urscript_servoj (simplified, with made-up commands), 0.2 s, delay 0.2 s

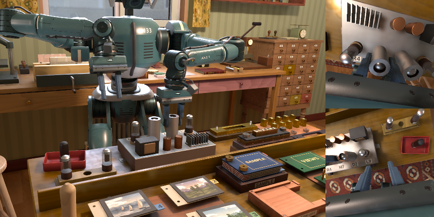R joints 107 43 -98 118 -95 79 -114, 452 -129 892, 34 6 -94, 18 -98 0, 39. L joints 89 25 -93 92 89 -86 77, 473 72 795, 1 -1 -100, 17 -99 1, 39. Torso joints 252. Camera 1402 -241 1142, -92 27 -29, 27 96 4
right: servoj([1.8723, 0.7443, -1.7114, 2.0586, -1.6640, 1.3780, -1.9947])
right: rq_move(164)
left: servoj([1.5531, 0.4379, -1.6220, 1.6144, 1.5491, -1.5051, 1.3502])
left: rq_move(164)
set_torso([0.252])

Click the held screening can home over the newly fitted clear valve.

right: servoj([1.8695, 0.7409, -1.7125, 2.0493, -1.6624, 1.3767, -2.0007])
left: servoj([1.5150, 0.4325, -1.6405, 1.5975, 1.5178, -1.4743, 1.3420])
left: rq_move(184)
